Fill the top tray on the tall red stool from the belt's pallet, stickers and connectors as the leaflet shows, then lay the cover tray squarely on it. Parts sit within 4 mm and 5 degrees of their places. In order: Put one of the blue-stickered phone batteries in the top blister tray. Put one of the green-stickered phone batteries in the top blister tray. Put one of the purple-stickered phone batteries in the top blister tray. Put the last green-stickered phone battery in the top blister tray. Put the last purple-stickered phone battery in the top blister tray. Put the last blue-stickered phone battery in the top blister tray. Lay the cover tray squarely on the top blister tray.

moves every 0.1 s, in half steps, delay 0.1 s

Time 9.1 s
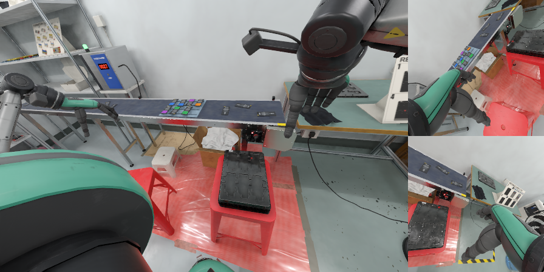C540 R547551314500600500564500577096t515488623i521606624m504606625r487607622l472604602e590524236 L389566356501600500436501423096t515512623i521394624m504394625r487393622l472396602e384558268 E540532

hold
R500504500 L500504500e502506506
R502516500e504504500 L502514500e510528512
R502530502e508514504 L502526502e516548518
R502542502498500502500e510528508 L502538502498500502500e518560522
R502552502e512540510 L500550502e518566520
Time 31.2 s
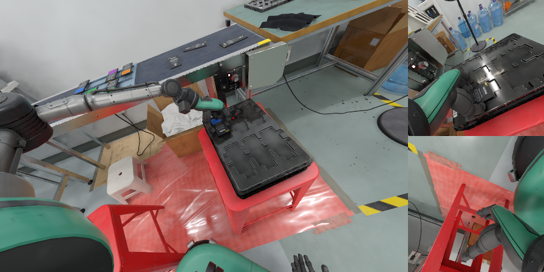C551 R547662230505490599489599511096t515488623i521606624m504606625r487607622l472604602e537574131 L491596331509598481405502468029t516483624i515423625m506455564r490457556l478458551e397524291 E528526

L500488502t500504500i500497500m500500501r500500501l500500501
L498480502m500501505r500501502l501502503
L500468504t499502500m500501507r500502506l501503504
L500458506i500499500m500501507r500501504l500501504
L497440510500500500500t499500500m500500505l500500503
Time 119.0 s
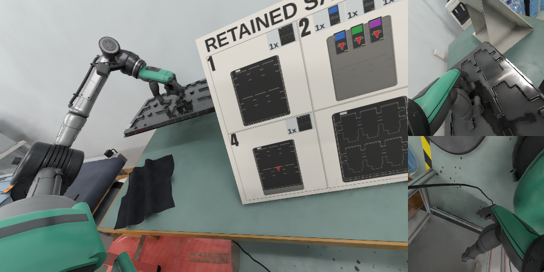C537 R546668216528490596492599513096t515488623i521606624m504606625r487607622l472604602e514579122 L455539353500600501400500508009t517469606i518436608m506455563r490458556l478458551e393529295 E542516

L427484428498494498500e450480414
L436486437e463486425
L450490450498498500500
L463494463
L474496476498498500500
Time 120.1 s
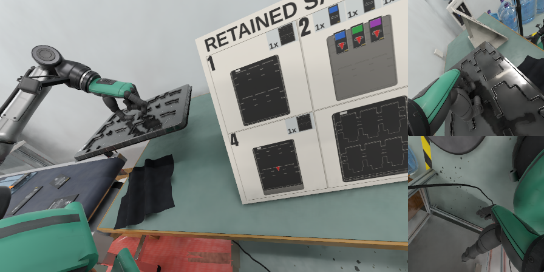C537 R546668216528490596492599513096t515488623i521606624m504606625r487607622l472604602e514579122 L433535334500600500400500503009t517469606i518436608m506455563r490458556l478458551e377522271 E542516

B498499500
B492497501
B483493502
B474489503
B465486503
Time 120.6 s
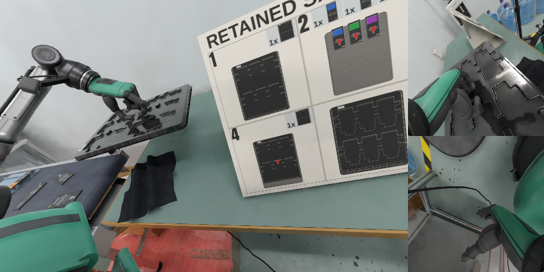C537 R546667216528490596492599513096t515488623i521606624m504606625r487607622l472604602e514579123 L433535334500600500400500502009t517469606i518436608m506455563r490458556l478458551e378522272 E542516

Li502509495r500499499 B458483503
B451479504
B446476505
B441474505
B438472505
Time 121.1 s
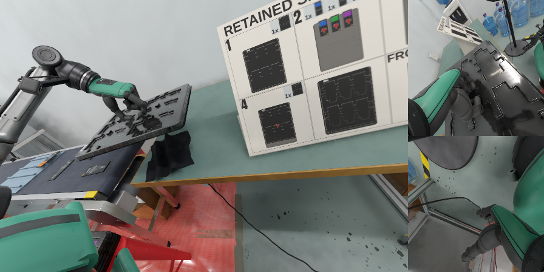C537 R546668217528490596492599513096t515488623i521606624m504606625r487607622l472604602e514579126 L433535334500600500400500503009t517470606i518436607m506455563r490457556l478458551e379523275 E542516

B436471506
B435472507
B435473506
B437473506
B440475506
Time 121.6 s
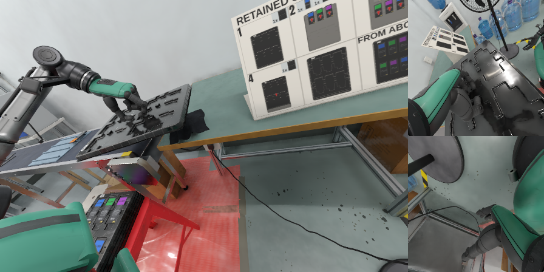C537 R546668217528490596492599513096t515488623i521606624m504606625r487607622l472604602e514579126 L433535334500600500400500503009t517470606i518436607m506455563r490457556l478458551e379523275 E542516

B445477505
B450480504
B457482504
B465486503
B474489502
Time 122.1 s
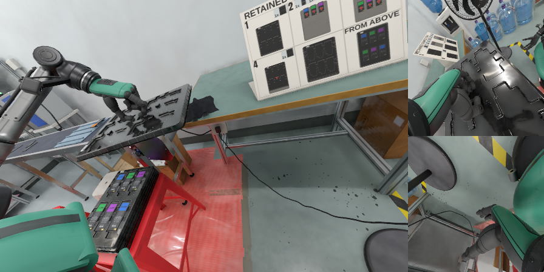C537 R546668217528490596492599513096t515488623i521606624m504606625r487607622l472604602e514580125 L433535334500600500400500503009t517470606i518436607m506455563r490457556l478458551e378523274 E542516

B482493502
B491496501
B496501500
B495506499
B489511499
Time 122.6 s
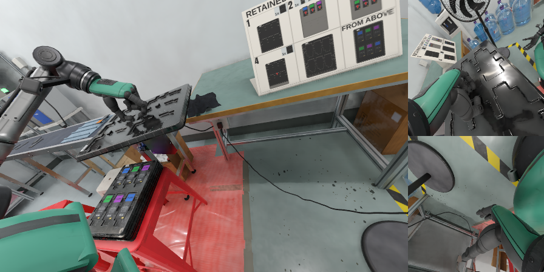C537 R546668217528490596492599513096t515488623i521606624m504606625r487607622l472604602e513579123 L433535334500600500400500503009t517470606i518436607m506455563r490457556l478458551e377522272 E542516

B484515498
B479520497
B475525496
B472529495
B469532495
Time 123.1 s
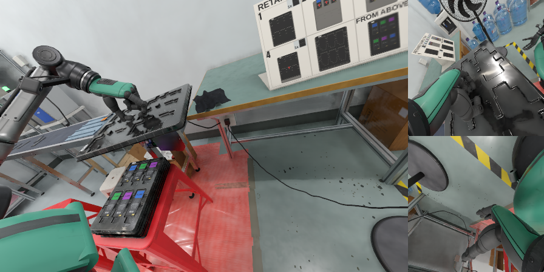C537 R546668216528490596492599513096t515488623i521606624m504606625r487607622l472604602e516579122 L433535334500600500400500503009t517470606i518436607m506455563r490457556l478458551e379522271 E542516

B465535495
B461537495
B458540495
B457541495
B457542494
